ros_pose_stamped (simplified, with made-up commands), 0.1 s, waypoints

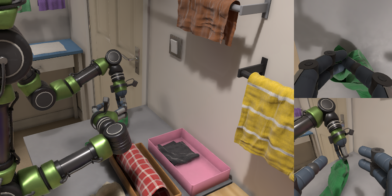R 433 -2 240, 61 78 -8, 79 -62 0, 50, tips 0 -34 145, 12 33 147, -12 33 146. L 567 188 91, 12 0 -99, -19 -98 -2, 0, tips 0 7 145, 12 -2 146, -12 -4 146. Base. Camera 46 -898 796, 45 76 -47, 86 -50 2
right_pose: {position: {x: 0.4327, y: -0.0015, z: 0.2401}, orientation: {x: -0.662, y: -0.322, z: -0.608, w: 0.297}}
right_gripper: {position: 0.0496}
right_thumb: {thumb_x: 0.0000, thumb_y: -0.0340, thumb_z: 0.1453}
right_index: {index_x: 0.0115, index_y: 0.0331, index_z: 0.1466}
right_middle: {middle_x: -0.0115, middle_y: 0.0325, middle_z: 0.1465}
left_pose: {position: {x: 0.5667, y: 0.1878, z: 0.0907}, orientation: {x: -0.993, y: 0.097, z: -0.061, w: 0.005}}
left_gripper: {position: 0.0000}
left_thumb: {thumb_x: 0.0000, thumb_y: 0.0066, thumb_z: 0.1448}
left_index: {index_x: 0.0115, index_y: -0.0023, index_z: 0.1458}
left_middle: {middle_x: -0.0115, middle_y: -0.0042, middle_z: 0.1461}
base: {forward: 0.0000, left: 0.0000, turn_left: 0.000}

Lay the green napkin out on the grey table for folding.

right_pose: {position: {x: 0.4327, y: -0.0025, z: 0.2405}, orientation: {x: -0.664, y: -0.319, z: -0.608, w: 0.296}}
right_gripper: {position: 0.0513}
right_thumb: {thumb_x: 0.0000, thumb_y: -0.0346, thumb_z: 0.1453}
right_index: {index_x: 0.0115, index_y: 0.0332, index_z: 0.1466}
right_middle: {middle_x: -0.0115, middle_y: 0.0334, middle_z: 0.1460}
left_pose: {position: {x: 0.5668, y: 0.1885, z: 0.0983}, orientation: {x: -0.994, y: 0.089, z: -0.065, w: 0.007}}
left_thumb: {thumb_x: 0.0000, thumb_y: -0.0186, thumb_z: 0.1290}
left_index: {index_x: 0.0115, index_y: 0.0166, index_z: 0.1348}
left_middle: {middle_x: -0.0115, middle_y: 0.0154, middle_z: 0.1350}
base: {forward: 0.0001, left: 0.0000, turn_left: 0.000}
